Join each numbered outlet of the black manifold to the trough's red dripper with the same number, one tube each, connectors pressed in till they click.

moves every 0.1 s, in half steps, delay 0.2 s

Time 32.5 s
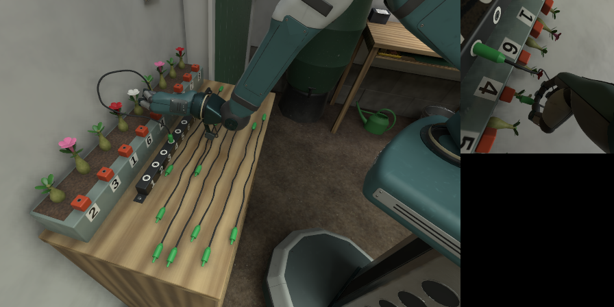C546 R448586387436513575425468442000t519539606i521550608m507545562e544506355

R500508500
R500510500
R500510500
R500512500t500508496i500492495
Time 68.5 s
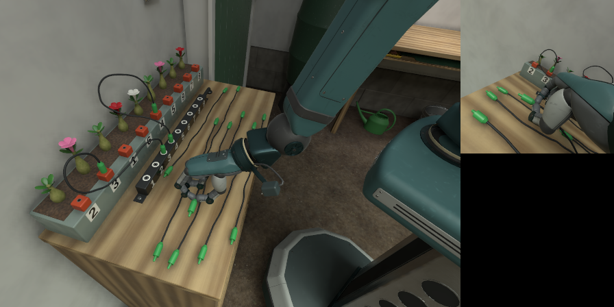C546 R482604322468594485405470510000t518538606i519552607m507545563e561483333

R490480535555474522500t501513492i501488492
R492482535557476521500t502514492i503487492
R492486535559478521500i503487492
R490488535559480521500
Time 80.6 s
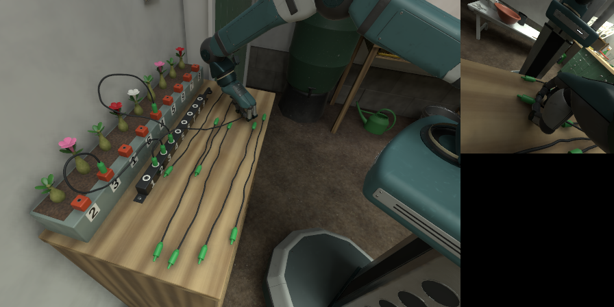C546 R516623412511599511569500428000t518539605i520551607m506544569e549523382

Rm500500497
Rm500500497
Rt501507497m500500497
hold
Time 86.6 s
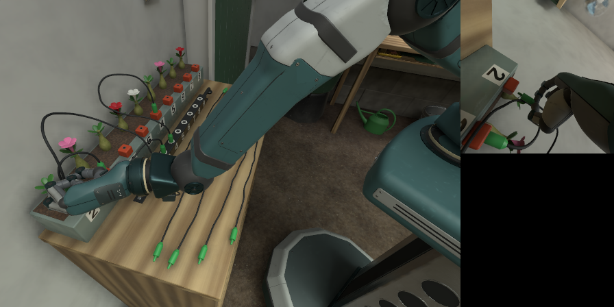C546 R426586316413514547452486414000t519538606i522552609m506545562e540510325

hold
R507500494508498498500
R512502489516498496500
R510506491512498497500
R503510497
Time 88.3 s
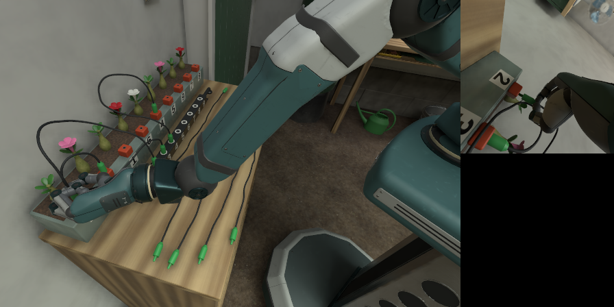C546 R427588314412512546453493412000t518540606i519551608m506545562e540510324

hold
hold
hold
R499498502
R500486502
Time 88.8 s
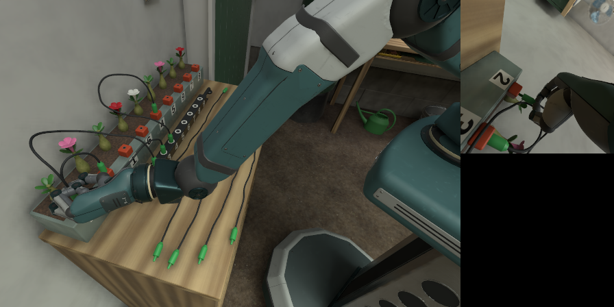C546 R427588314412512546453493412000t518540606i519551608m506545562e540510324

R502482501501500506500
R506484499503500514500t501509495i502489493
R508494498504500517500t500505497i501493496
R506498501503500520500
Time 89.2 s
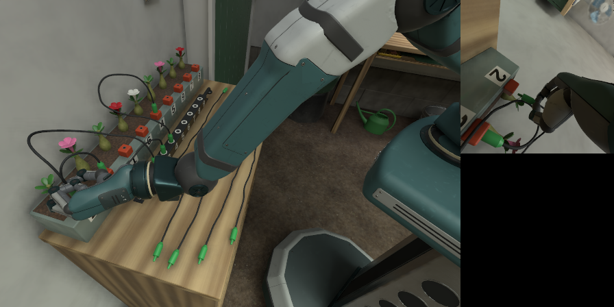C546 R428585314412508546453492412000t518540606i519551608m506545562e541509324

R508500500503500520500
R508502500503500520500
R508500498503500520500
R506500501503500520500
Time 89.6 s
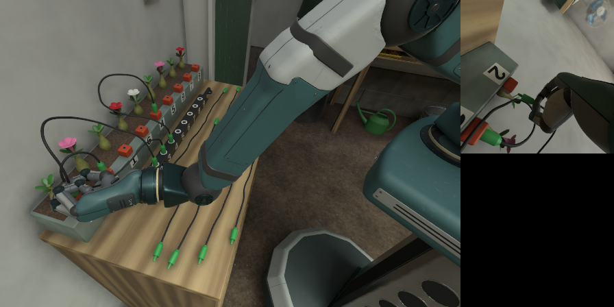C546 R429584314411495546455488412000t518540606i519551608m506545562e539514324

R504500501
hold
R502498500502500501500
hold
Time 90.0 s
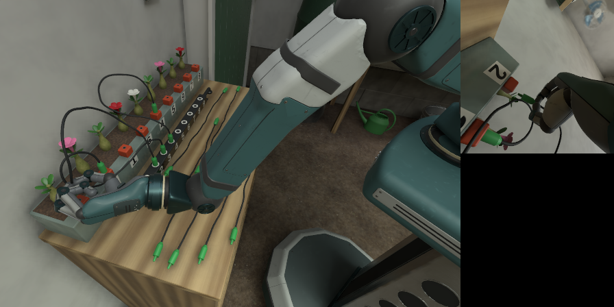C546 R430584314412486546456485412000t518540606i519551608m506545562e537517323

R500500500500500500500
hold
hold
hold
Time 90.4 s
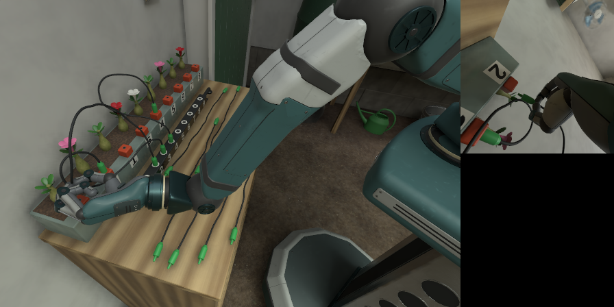C546 R430584314413486546456485412000t518540606i519551608m506545562e537517323

R498500500499500494500
R496498501495500487500
R496496501494500485500
R496498501494500485500
R494500501494500483500
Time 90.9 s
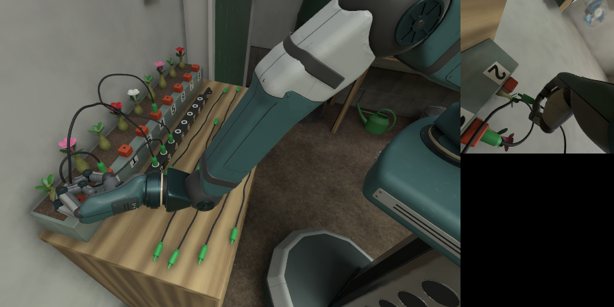C546 R430584314412493546455486412000t518540606i519551608m506545562e539514324

R494500501494500483500
R496502501494500483500
R496502501494500483500
R496502501494500485500
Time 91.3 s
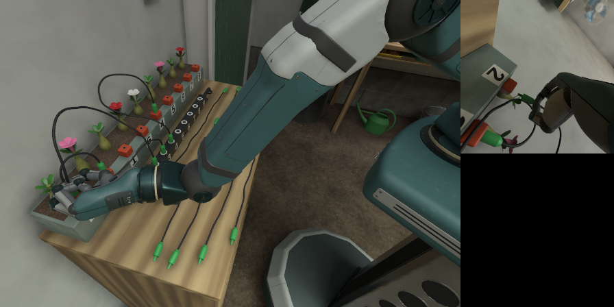C546 R429585314411506546454488412000t518540606i519551608m506545562e540510324

R496502501494500485500
R494504501494500483500
R494506501494502485500
R496504501496500491500
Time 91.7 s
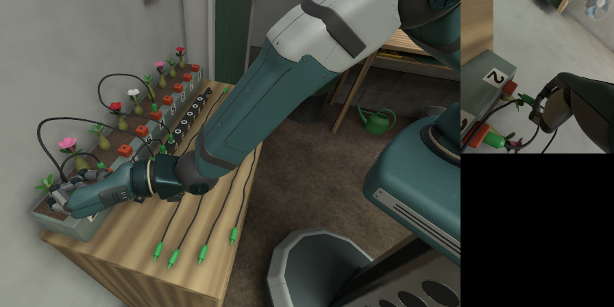C546 R428586314413518546452490413000t518540606i519551608m506545562e542507325

R498504500
R500506500
R502508500500500500500
R500510500
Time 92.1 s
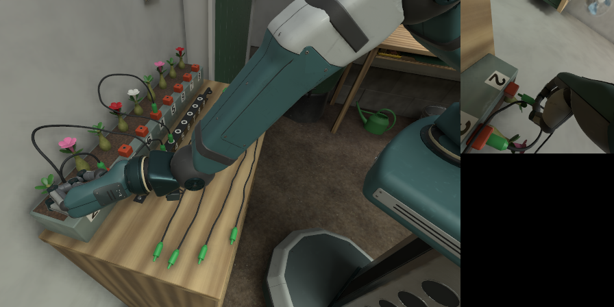C546 R427587315414522546451490413000t518540606i519551608m506545562e542507325

R500510500
R500512500
R502514500t501507496i502492494
Rt501509496i502491494
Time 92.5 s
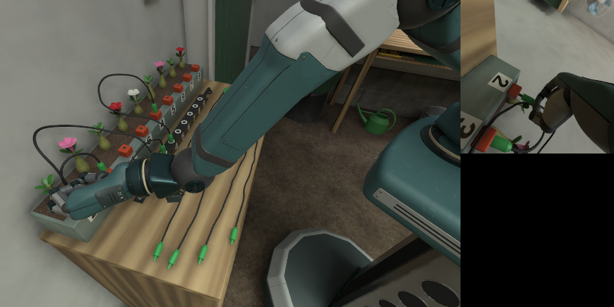C546 R427589315414522546451490413000t518540606i519551608m506545562e541508325

Rt501510495i502489493
Rt502511494i503488492
Rt502512493i503487491
R500510502t502513492i503486490
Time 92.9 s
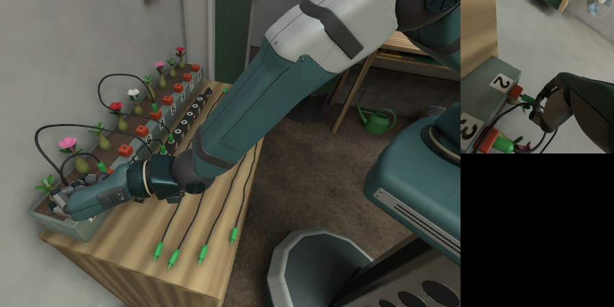C546 R427589314414522546451490413000t518540606i519551608m506545562e541509325

R500516502
R500522500
R500528500
R502532501
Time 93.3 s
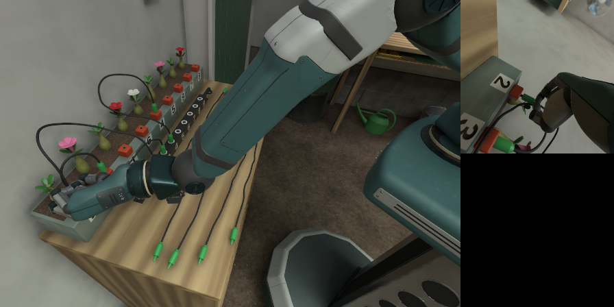C546 R427590315414521546451489413000t518541606i519551608m506545562e541509325

R502530501
hold
hold
hold
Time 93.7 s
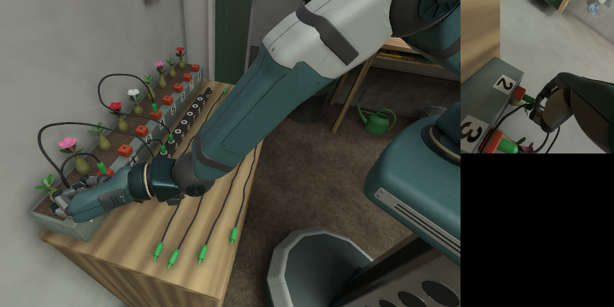C546 R427591315414521546451489413000t518541605i519551608m506545562e540510325

hold
R500512502t502511493i503488491m500500501
R500504502500500500500t501503497i501497496m500500504
R500502502t500494501i499507499m500499509
Rt500491502i499511500m500499507
Rt500490503i499511501
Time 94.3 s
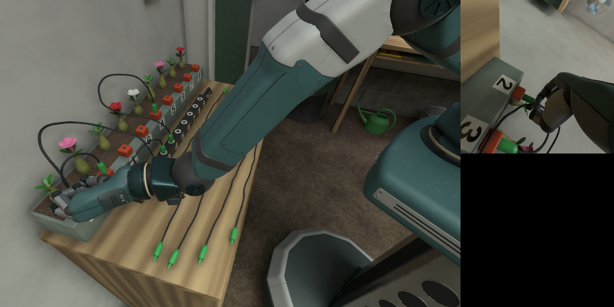C546 R427591315414522546451489414000t518540605i519553607m506544566e541510325

R502498500t500493501i499508501m500500502
R517488492500498500500t500498499i500502500m500500502
R537476483500496500500t500500499m500500504
R564468474488496495500t500501500
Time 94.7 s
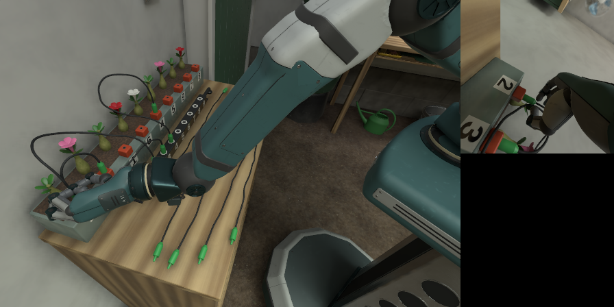C546 R428590314414522546451489413008t518531607i518564608m506544571e541509325

R583468469477496489500i500499500m500500502
R600478469463498482500
R608488470453502476500
R601496475446506472500
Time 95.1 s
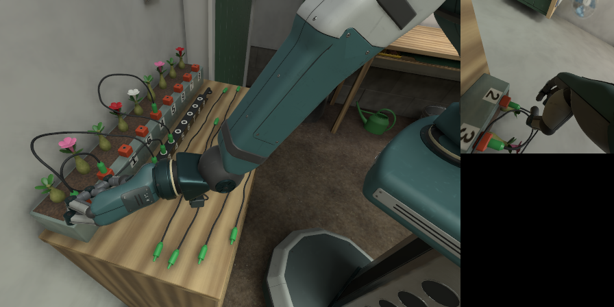C546 R445585308415534539452480414006t518532607i518562608m506544574e550496323

R586500481443510471500
R557504490443514469500
R530508497443518469500
R517510502443522469500
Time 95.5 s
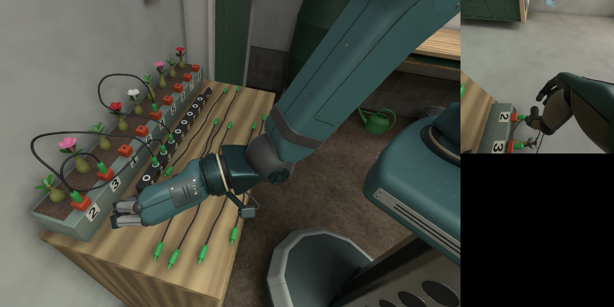C546 R463586303427563525441459430006t518532607i518562608m506544574e560485323

R515512503445524470500
R515514503445526470500
R515520503445528470500
R514524505446530472500
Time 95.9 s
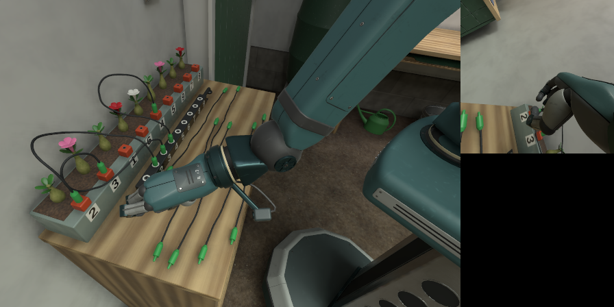C546 R467589303446584505422452460006t518532607i518562608m506544574e563483325

R515528504448530472500
R515534504448532472500
R515538504450534473500
R515542504450536473500
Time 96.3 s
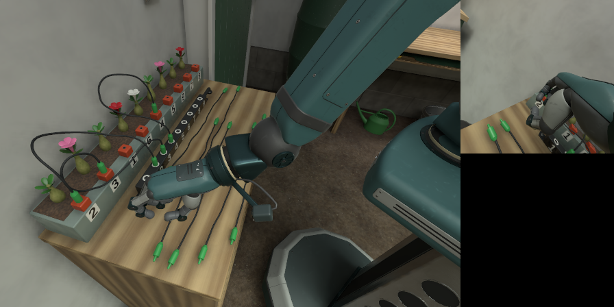C546 R471595302463591481408462497006t518532607i518562608m506544574e562484326

R517544504450538473500
R519546504453538475500
R517548502455538476500
R510560500467528481500
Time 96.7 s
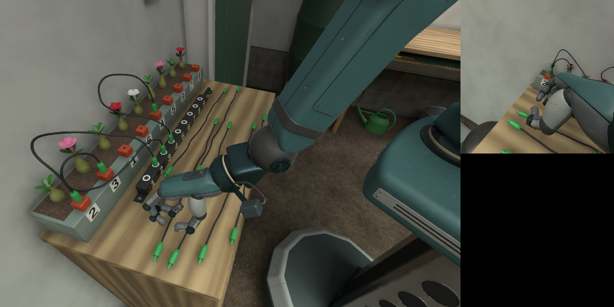C546 R475604302472586458406485532006t518532607i518562608m506544574e558487326

R503564495481516490500
R501544496
hold
R502500500
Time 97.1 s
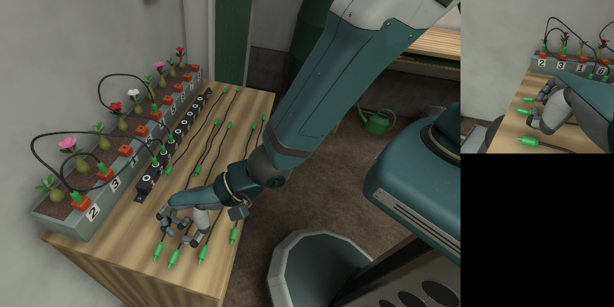C546 R476616301473581448411500546006t518532607i518562608m506544574e551494324

hold
R500502498
R496514493500498500500
R494526485
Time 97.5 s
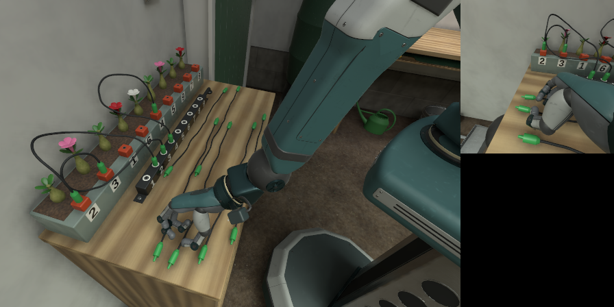C546 R476616301473581448411500546006t518532607i518562608m506544574e551494324

R495532489500498500500
R499528496
R502516500
hold
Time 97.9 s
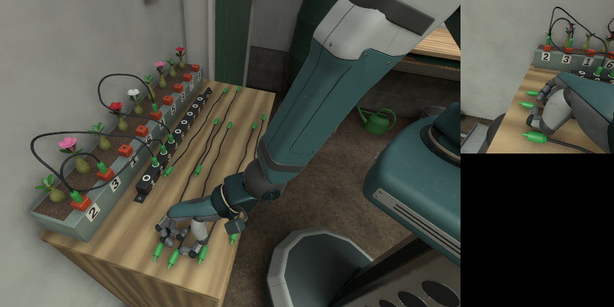C546 R475621299474581447410500544006t518532607i518562608m506544574e548499323

R500500500
Rt500504500i500495500
hold
Ri501495500
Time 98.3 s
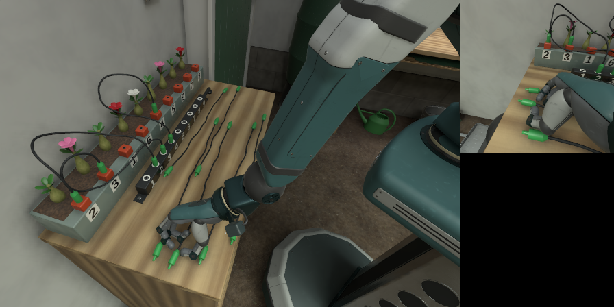C546 R475622298474581447410500544005t518532607i518562608m506544574e547500322

Rt500503500i501495500
Ri501495500
Rt500499500i500499500
Rt500503497i500495497m500500499
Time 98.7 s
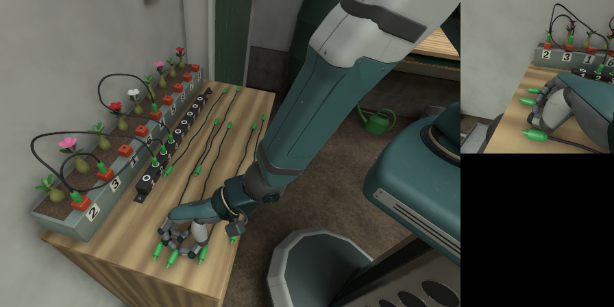C546 R475622298474581447410500544000t518536607i519555608m506544574e547500322

Rt501509494i502490494m500500497
Rt502514492i503487492
Rt501509495i502491495m500500497
Rt500505498i501496498m500500497
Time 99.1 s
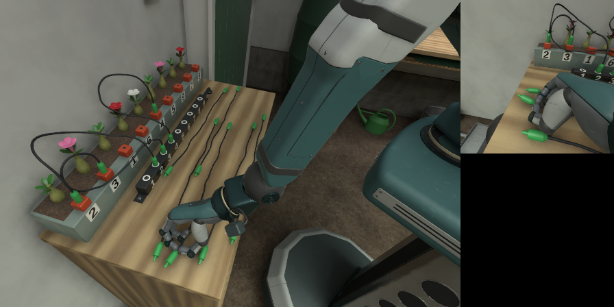C546 R475622298474581447410500544000t518538605i519552606m506544572e547500322

Rm500500497
Rm500500497
Rm500500497
Ri500495498m500500497
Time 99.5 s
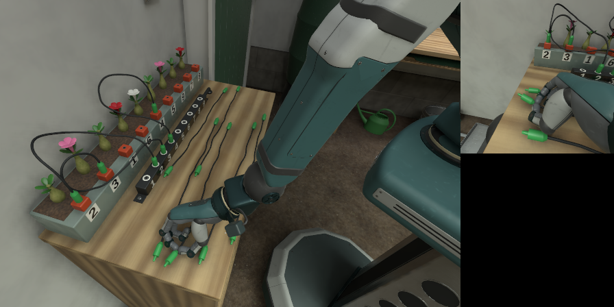C546 R475622298474581447410500544000t518538606i520552607m506544568e547500322

Rm500500497
R500496500m500500497
R500472500t500506497i501494497
R500448502502498501500m500501498
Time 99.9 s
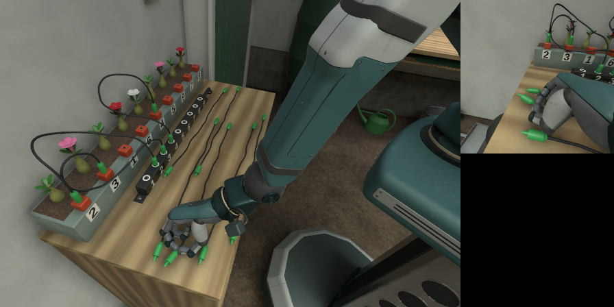C546 R475622298474581447410500544000t518538606i519552607m507544565e548499322

R499438515518488508500
R496440526535476516500
R495450532545468522500
R496460534551466525500
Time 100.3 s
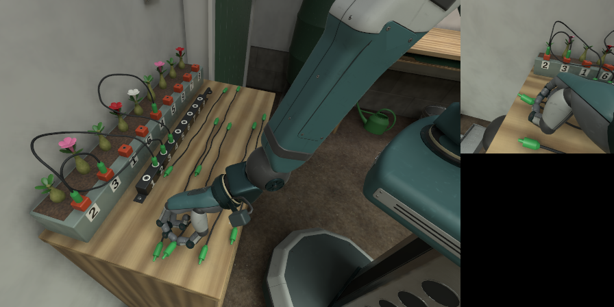C546 R475611302473585455407489536000t518538606i519552607m507545563e554491325

R496466536553466524500t500507497i501494497
R496470536555468524500
R496472534557468523500t501509496i502492496
R498476533557470523500t501510494i502491494
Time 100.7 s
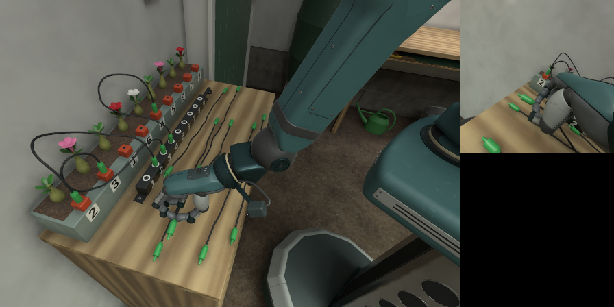C546 R474603310465592482406465504000t518538606i519552607m507545563e558487328

R496478536557472523500t501512493i502489493
R497482538559474523500t501511494i502491494
R499486537561476522500t501509495i502492495
R498488535561476522500t501508496i501493496
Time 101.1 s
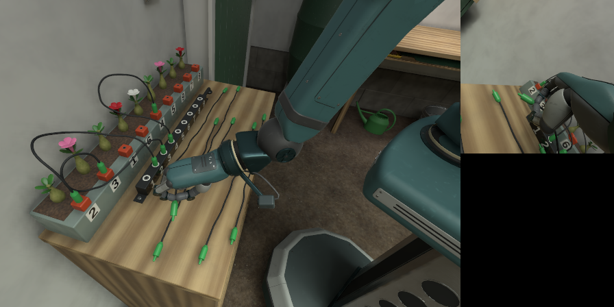C546 R472598318451586511416456468000t518538606i520551607m507545563e560485330

R498492535561480522500t500507497i501494497
R497496538562482520500
R497496538562484520500
R491496537564486519500t501507496
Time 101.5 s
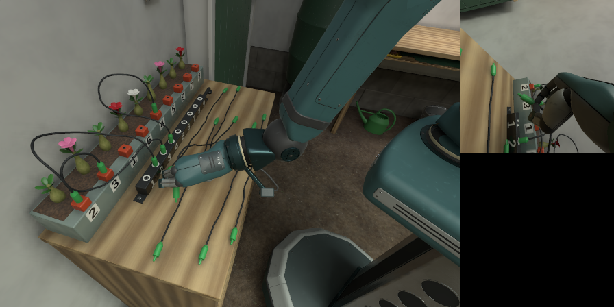C546 R471596327435566536430465438000t518538607i519551608m507545563e558486331

R470500538564486519500
R443504537564490519500
R426514533553492516500
R422522525540496513500t501508496i502493496
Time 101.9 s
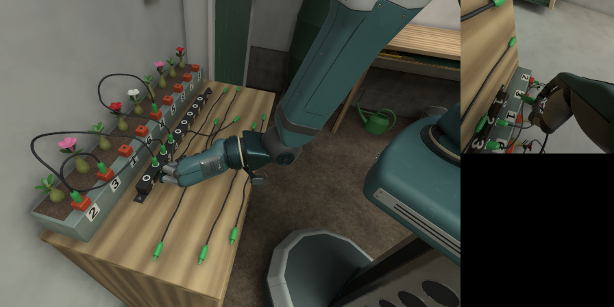C546 R465594335423535553440489420000t518538607i519551608m507545563e552492333

R437530520524498506500t501510495i502492495
R456534513509500502500t501511494i501490494
R479522505t500512493i499489493
R494508501i502490493
